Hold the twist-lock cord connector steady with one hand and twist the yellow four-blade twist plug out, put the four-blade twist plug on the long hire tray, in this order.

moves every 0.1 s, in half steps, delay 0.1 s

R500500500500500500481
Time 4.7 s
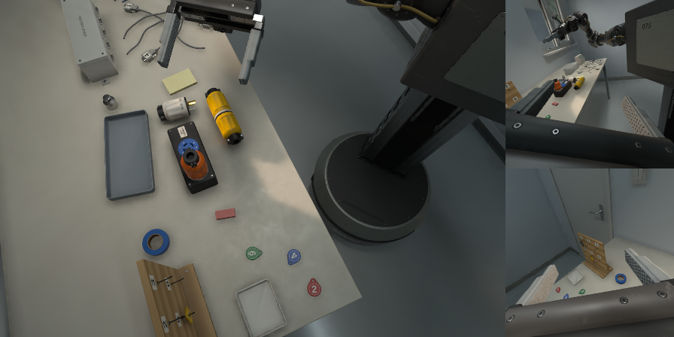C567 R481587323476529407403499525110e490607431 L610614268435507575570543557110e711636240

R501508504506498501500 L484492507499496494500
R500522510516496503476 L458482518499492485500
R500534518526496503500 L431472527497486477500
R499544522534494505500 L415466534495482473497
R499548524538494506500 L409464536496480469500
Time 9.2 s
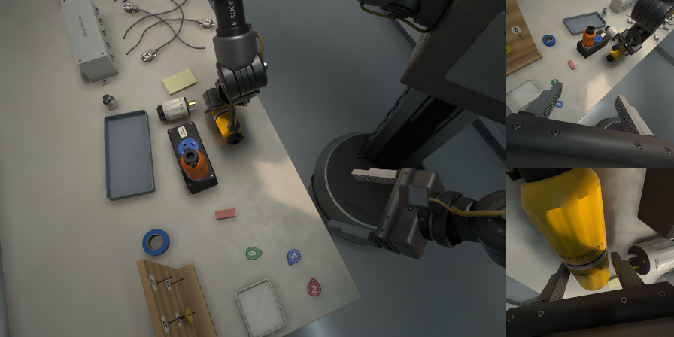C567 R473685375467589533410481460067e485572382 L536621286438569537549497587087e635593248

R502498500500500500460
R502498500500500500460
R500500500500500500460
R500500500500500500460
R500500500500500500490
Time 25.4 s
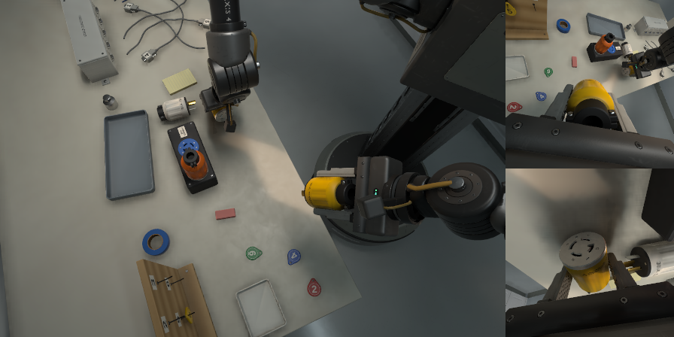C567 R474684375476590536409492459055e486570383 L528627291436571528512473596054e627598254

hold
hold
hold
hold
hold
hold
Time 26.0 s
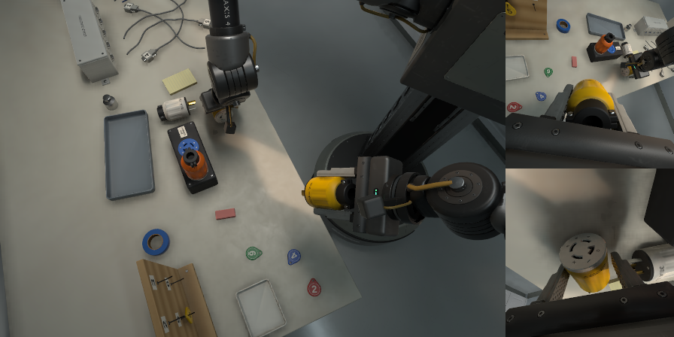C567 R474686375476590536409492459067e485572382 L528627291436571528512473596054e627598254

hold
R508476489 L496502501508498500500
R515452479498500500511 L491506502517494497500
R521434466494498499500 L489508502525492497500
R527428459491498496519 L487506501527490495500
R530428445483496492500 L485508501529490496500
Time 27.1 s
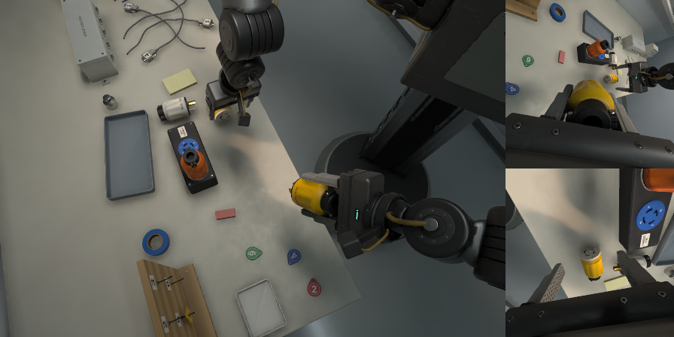C567 R485661354483598512411490456086e493554393 L522630291435562544497440580054e624607256

R537440422468490485500 L484508501529488496500
R537440422466490485500 L484510501530488494500
R537438422466490485500 L484506501529490496500
R536438424466492485500 L484508501529490496500
R539438422466492485500 L484508501529490496500
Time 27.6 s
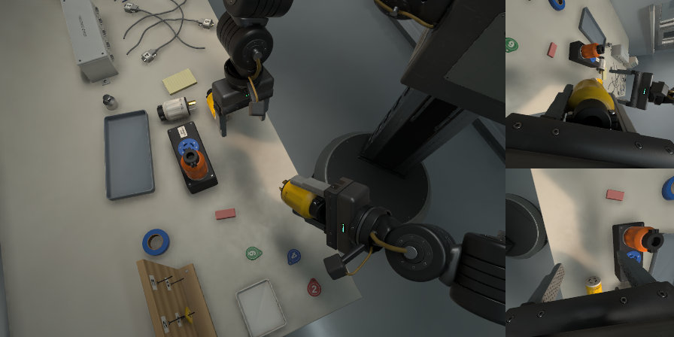C567 R494645334496598482414488451086e495553404 L518633292433552553487422561054e623613258

R539442422466490487500 L484508501528490494500
R538446424466490487500 L484506501528490494500
R538452424466492485500 L484506501527488495500
R536460426466492485500 L485506501525490497500
R535468428466490485500 L490506500521492496500
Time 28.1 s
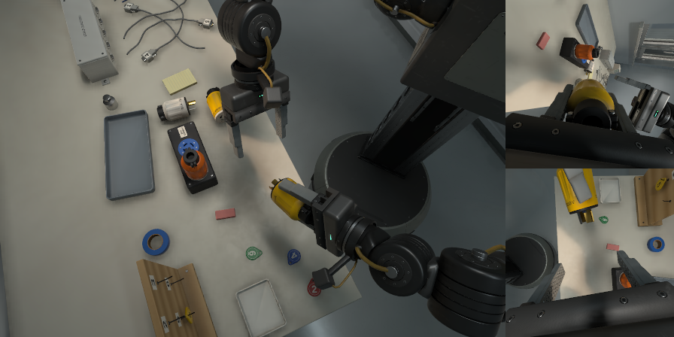C567 R504630314510588455416484449086e494556408 L513635292430541559478410537054e621619261

R532474435470492488500 L494502499513496497500
R525478446475494491500
R517486469485496495500
hold
hold
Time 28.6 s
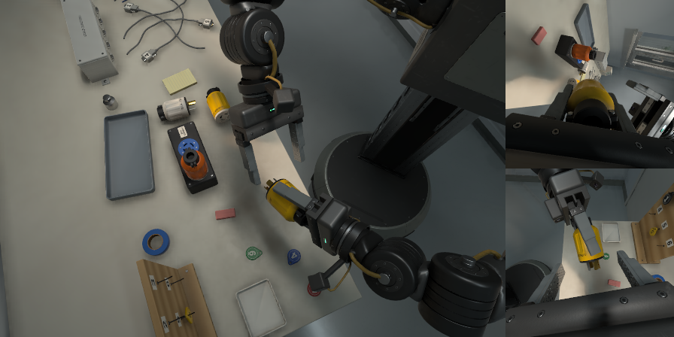C567 R511624299522574437417480447086e491561406 L512635292429536560475407527054e620622263

R500500500
hold
R504508493
R508522479
R513536468500498500500
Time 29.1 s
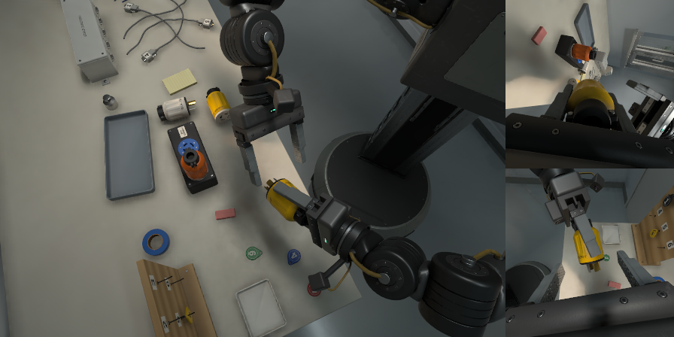C567 R511625298522574437417480447086e491561403 L512635292429536560475407527054e620622263

R514542464498496500500
R513538466498498500481
R512532474e492510462
R508524479
R507518485
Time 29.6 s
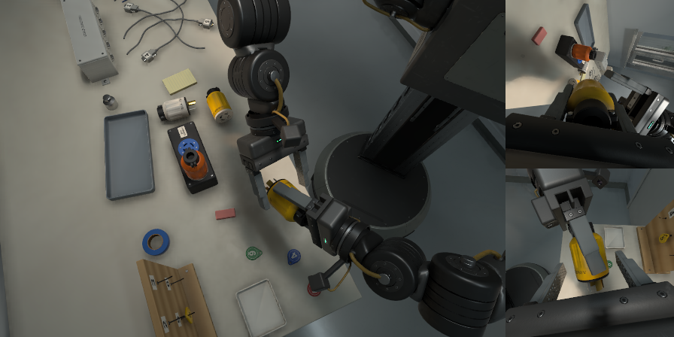C567 R515634290523574437418479446068e489562392 L512635292429536560475407527054e620621263

R506514489
hold
hold
hold
R500498502500498500460
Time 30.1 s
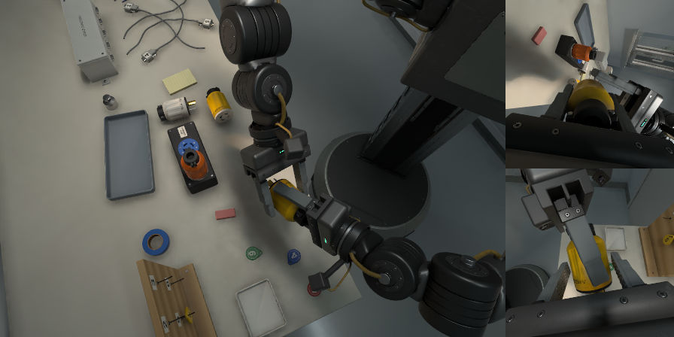C567 R515637288523574437418479446067e489562390 L512635292429536560475407527054e620621263

R500498500500498500460
R500500500500500500460
hold
R502500500500500500460
R502500500500500500490
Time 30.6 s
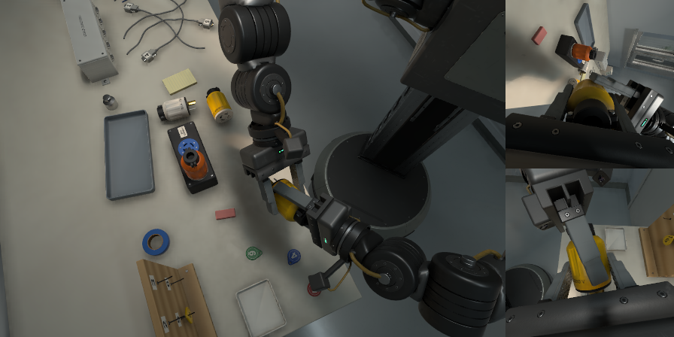C567 R515637288523574437419479446054e489562390 L512636292429536560475407527054e620621263

R500500500500500500490
R500500500500500500490
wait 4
L500500500500500500532
hold
hold
hold
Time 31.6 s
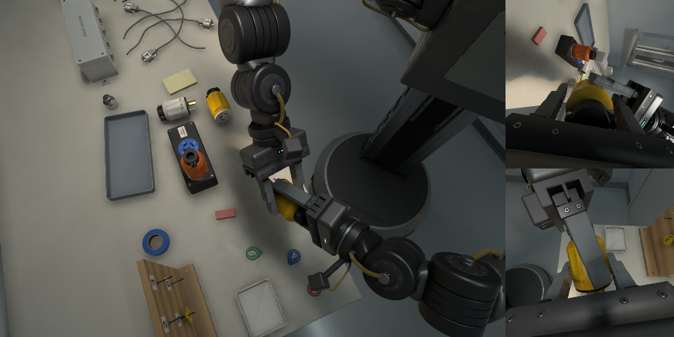C567 R515637288523574437419479446054e488562390 L511636292429536560475407527085e620621263

hold
hold
L514492491
L537482471
R497498504500502500500 L559472451
R488496508502504500500 L575462436e557506453
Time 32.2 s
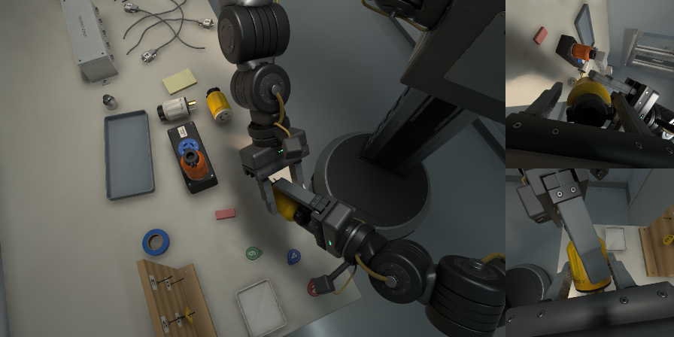C567 R515637288524574437419479446054e489562390 L514634290429537560475407527086e623622260

R465496519504508501500 L579460435
R438496534506514501500 L574462440
R417496548508518502500 L554472456e549484461
R405494554510520502500 Le529486477
R399492555512522502500 L507496495
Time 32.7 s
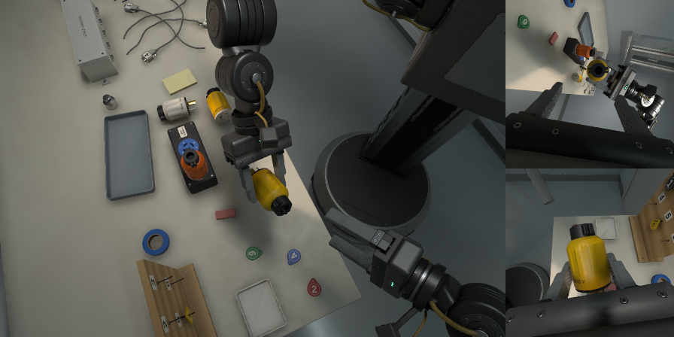C567 R504636295517576438414481453054e488564398 L532625275429536560475407527086e637621249

R398494557512522502500
R398496557512522502500
R398494557512522502500
R401496555512522502500
R403504555512522502500e499508514
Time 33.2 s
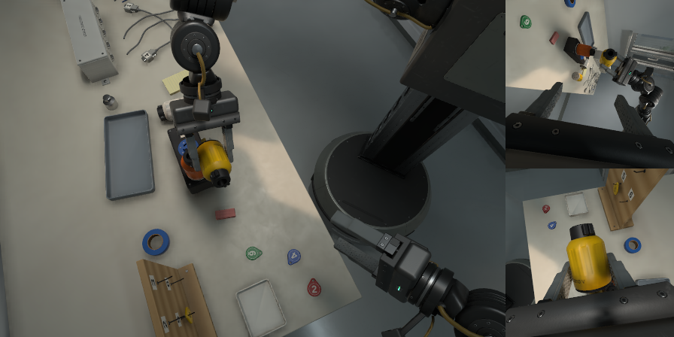C567 R475635310504583444406484470054e490566410 L533625274429537560475407527086e638620247

R405518554512522502500
R410536551510520502500
R412548549510520502500
R415556548510520502500
R416558550510520502500
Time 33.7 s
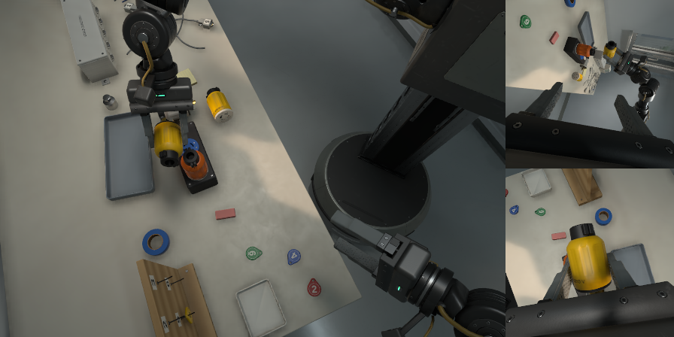C567 R451643324494588452402485486054e488570410 L533625274429537560475407527086e638620247

R417558548510518502500
R417558548510518502500
R416560550509520504500
R416558550509520504500
R417558548508518502500
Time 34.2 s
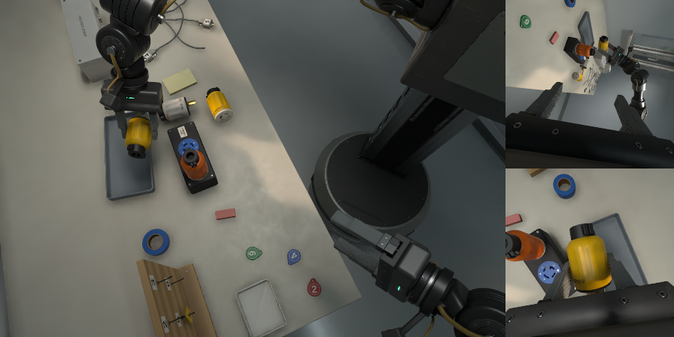C567 R429658336485591462401484501054e485575403 L533625274429537560475407527086e638620247

R419554545508518502500
R428550542507516504500
R447534530505512503500
R475516513
hold
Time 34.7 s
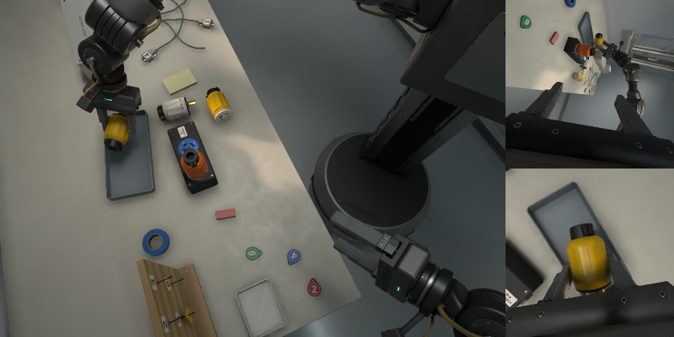C567 R412671346480593470402483513054e482583393 L533625274429537560475407527086e638620247

hold
hold
hold
hold
R500518500
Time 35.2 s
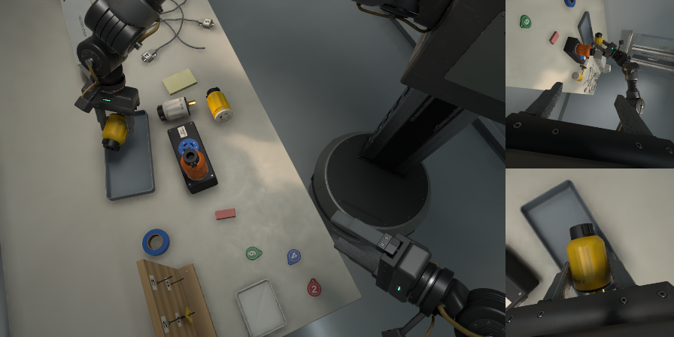C567 R412671346480593470402483513054e482583393 L533625274429537560475407527086e638620247

R500538500
R500550500
R500550500
R500538500
R502526500
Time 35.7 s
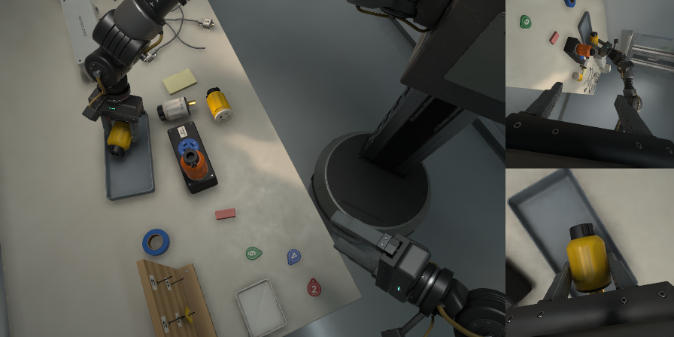C567 R412680346480593470402483513054e481588391 L533625274429537560475407527086e638620247

R502514498
R502512500500500500513
R500506500
hold
hold
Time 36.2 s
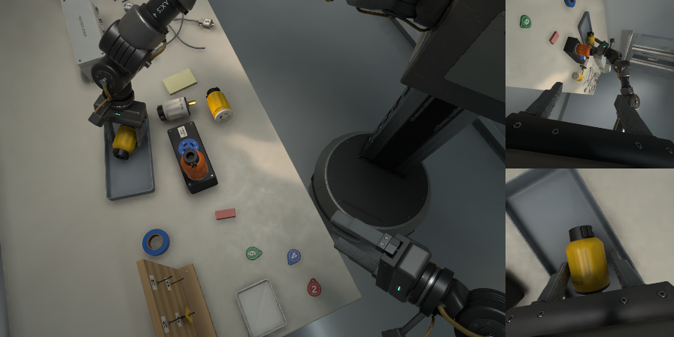C567 R412685346480593470402483513067e480591390 L533625274429537560475407527086e638620247

hold
hold
R507474507
R511448517500500500521
R517424524
R521416529502500500532
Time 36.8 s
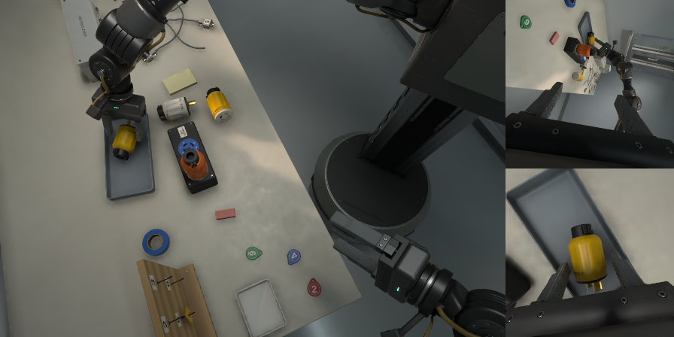C567 R414676349480593469402483513071e482584396 L533625274429536560475407527086e638620247

R521410529
R521410529 L500500500
R519416526
R517426524
R511454515
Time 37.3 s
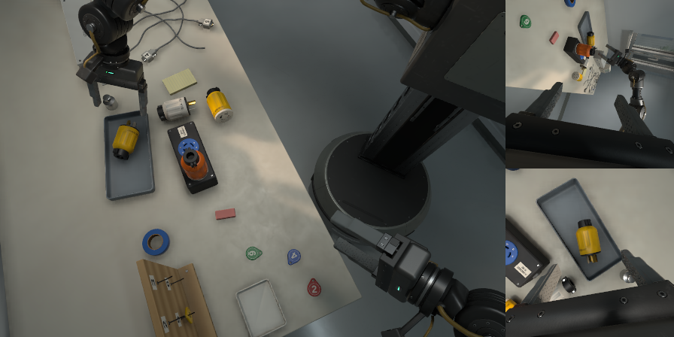C567 R418656355479593470402482513099e486574406 L533625274429536560475407527086e638620247

hold
hold
R500502500
hold
hold
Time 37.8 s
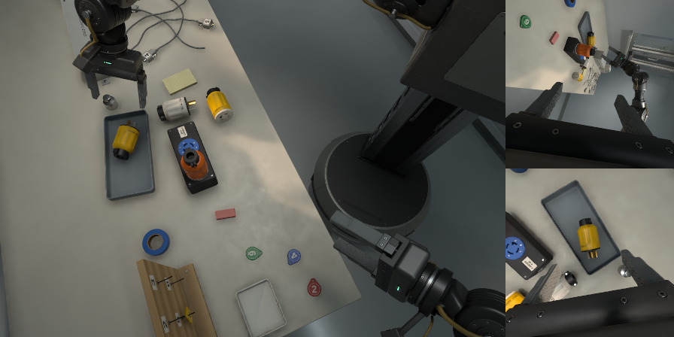C567 R419652357479593470402483513099e487571409 L533625274429537560475407527086e638620247

hold
hold
hold
hold
hold
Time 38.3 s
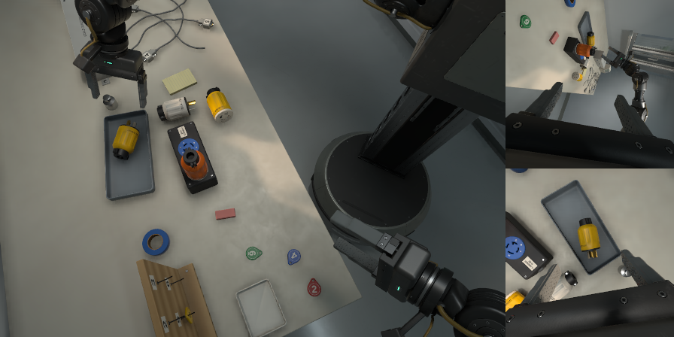C567 R419652357479593470402483513099e487571409 L533625274429537560475407527086e638620247

hold
R500498500
hold
hold
hold
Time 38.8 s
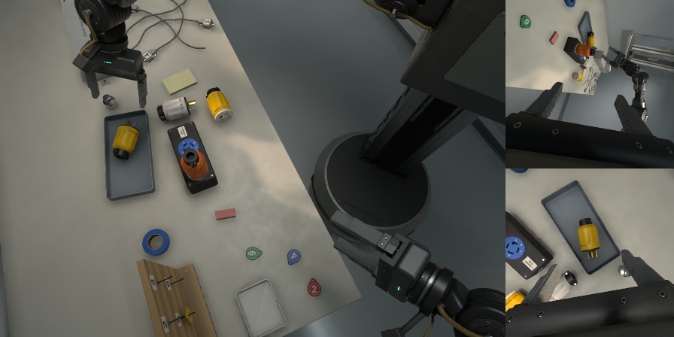C567 R419652357479593470402483513099e487571408 L533625274429537560475407527086e638620247

done
